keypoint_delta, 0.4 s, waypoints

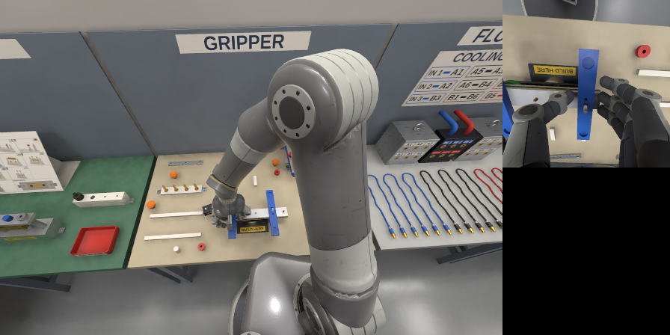R -80 769 319, -1 100 1, -100 0 -7, 42, tips 0 -34 175, 30 32 178, 0 31 178, -30 34 178. Base. Camera 1726, 0 80 59, 100 0 0

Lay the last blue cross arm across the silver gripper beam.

R501478500503500500494500500t500498501i500500500m500501500r500498500 B500500500
